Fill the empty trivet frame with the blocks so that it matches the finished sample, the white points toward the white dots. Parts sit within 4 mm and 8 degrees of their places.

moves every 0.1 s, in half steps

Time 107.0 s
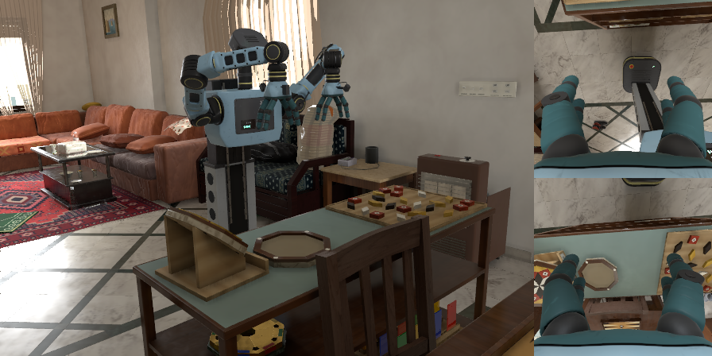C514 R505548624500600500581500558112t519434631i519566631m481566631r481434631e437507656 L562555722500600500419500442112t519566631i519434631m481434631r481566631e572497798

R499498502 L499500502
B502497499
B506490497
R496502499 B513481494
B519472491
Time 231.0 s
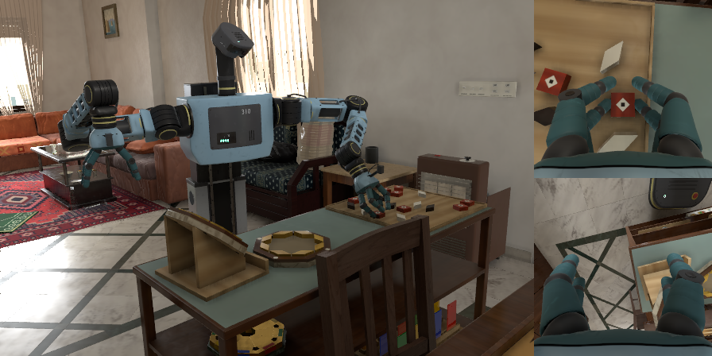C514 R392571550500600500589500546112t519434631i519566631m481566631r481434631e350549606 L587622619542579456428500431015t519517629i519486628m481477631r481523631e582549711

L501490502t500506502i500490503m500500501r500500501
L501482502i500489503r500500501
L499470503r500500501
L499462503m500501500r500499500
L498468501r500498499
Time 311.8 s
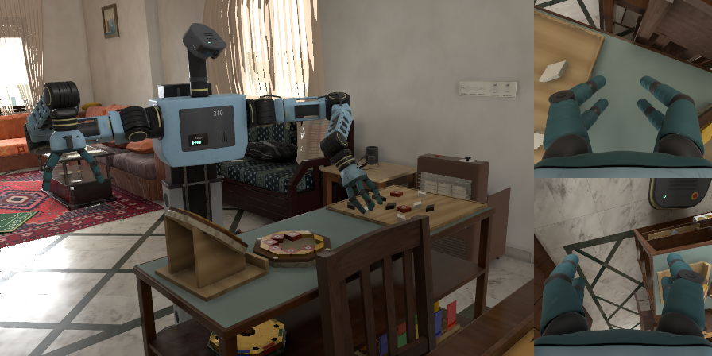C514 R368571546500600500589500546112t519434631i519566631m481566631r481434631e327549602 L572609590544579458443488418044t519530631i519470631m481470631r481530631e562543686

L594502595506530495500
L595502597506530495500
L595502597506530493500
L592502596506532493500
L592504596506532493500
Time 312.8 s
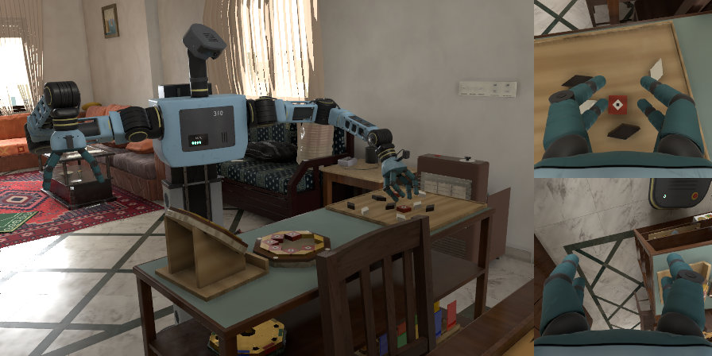C514 R368571547500600500589500546112t519434631i519566631m481566631r481434631e327549601 L611614630528580446412499453044t519530631i519470631m481470631r481530631e553550720

L515526517501508497500
hold
hold
hold
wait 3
L496500500
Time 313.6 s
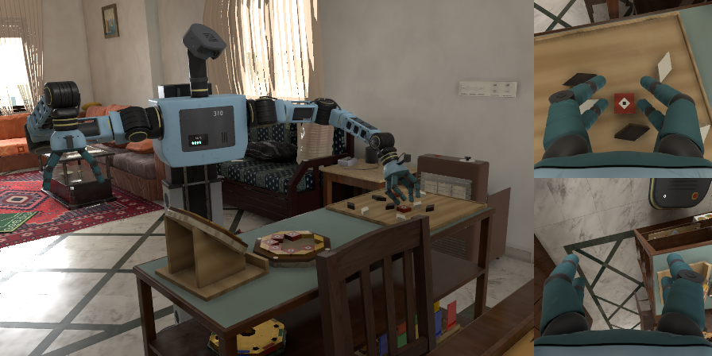C514 R368571547500600500589500546112t519434631i519566631m481566631r481434631e327549601 L612616631527580446411500455044t519530631i519470631m481470631r481530631e553550719

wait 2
L498498501
hold
L498498501
L498500501
L498512501500496500500
L497524499500494500500
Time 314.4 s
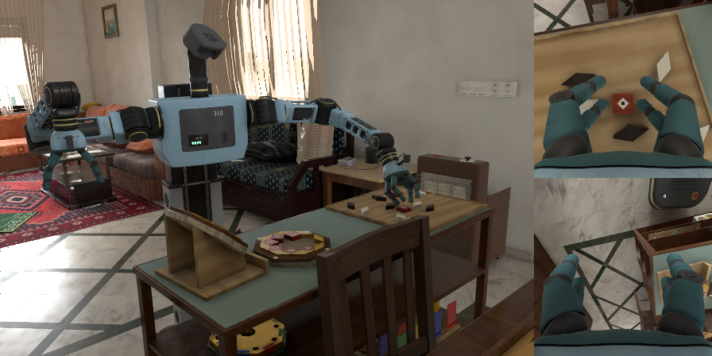C514 R368571547500600500589500546112t519434631i519566631m481566631r481434631e327549601 L612617631527580446411500455044t519530631i519470631m481470631r481530631e553550719

L499530498
L500526500
L499516503
hold
hold
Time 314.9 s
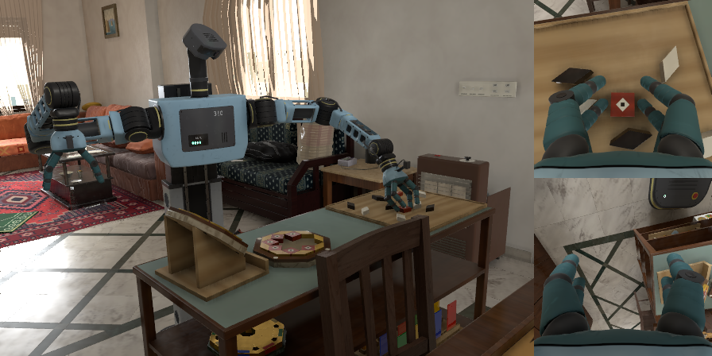C514 R368571546500600500589500546112t519434631i519566631m481566631r481434631e327549601 L612622631528580447412500453044t519530631i519470631m481470631r481530631e554550717

hold
hold
L500500500t500495500i500505500m500505500r500495500
hold
Lt500495500i500505500m500505500
Lt500499500i500502500m500502500r500499500
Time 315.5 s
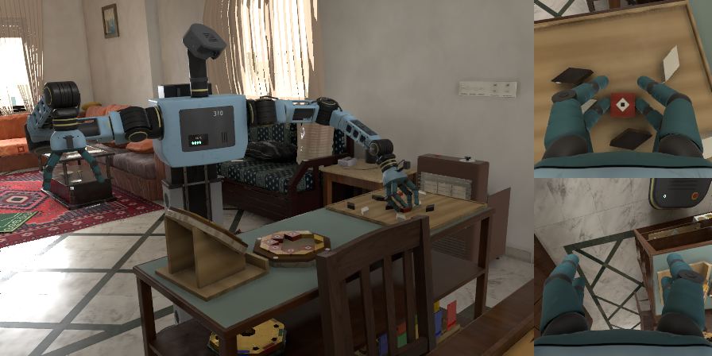C514 R368571547500600500589500546112t519434631i519566631m481566631r481434631e327549601 L612622630528580447412500453036t519526631i519474631m481474631r481526631e554550717

Lt500491497i500514496m500514496r500487496
L500496500t500482494i500527490m500527490r500473490
L500490500t500477491i500533484m500535483r500465484
L498482501t500506503i500492503m500500501r500500501
L499468503t500514505
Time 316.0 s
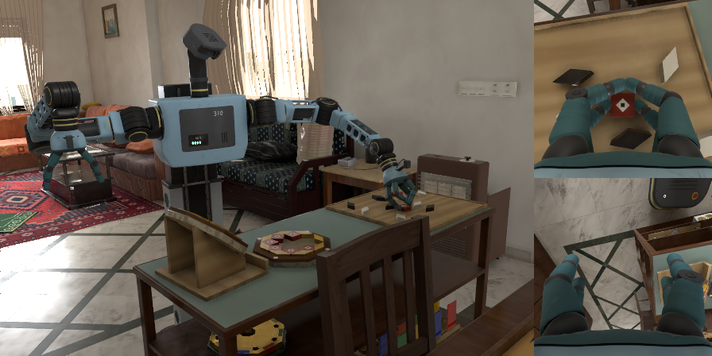C514 R368571547500600500589500546112t519434631i519566631m481566631r481434631e327549601 L612621630529580447412500453000t519510626i519496624m481477631r481523630e554550718

L499460503
L498468501m500501500
L498482501
Lm500502499
Lr500498500
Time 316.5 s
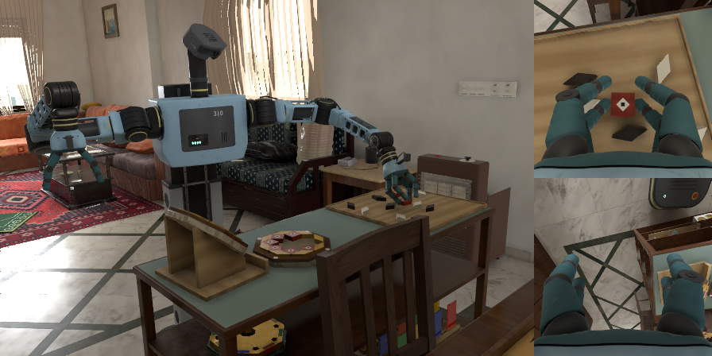C514 R368571547500600500589500546112t519434631i519566631m481566631r481434631e327549601 L612616630529580447412500453030t519523631i519477631m481475632r481525632e553550719

hold
Lm500503499r500497499
L498498501
L490490494502504499500
L477480484502510499500r500497499
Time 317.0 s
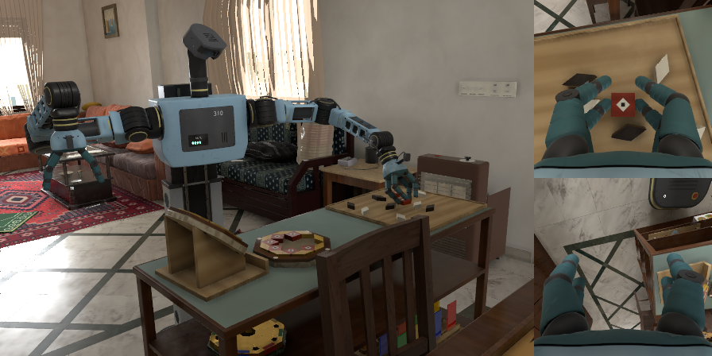C514 R368571547500600500589500546112t519434631i519566631m481566631r481434631e327549601 L611615630528580447411501454030t519523631i519477631m481476631r481525631e553550719

L452476465502520499500
L431478449503530496500m500503499r500496499
L411482434502538495500
L402486425501542493500m500504499
L396490421501544493500
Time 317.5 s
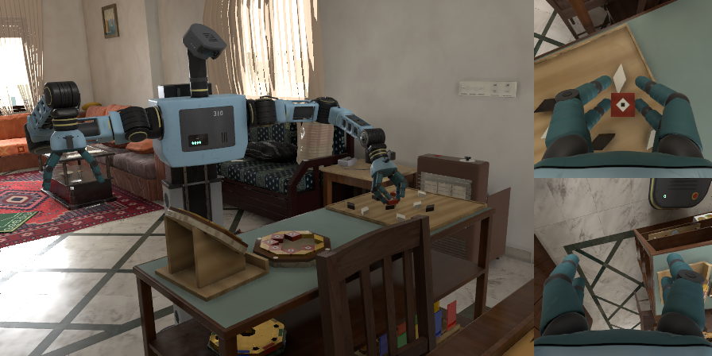C514 R368571547500600500589500546112t519434631i519566631m481566631r481434631e327549601 L595611617517580443403505477030t519523631i519477631m481476631r481524631e554549717

L395492419501544493500r500496499
L397494418501544493500
L396494417499544494500r500495499
L396494417498544492500m500505499
L396494417498544492500e520486431
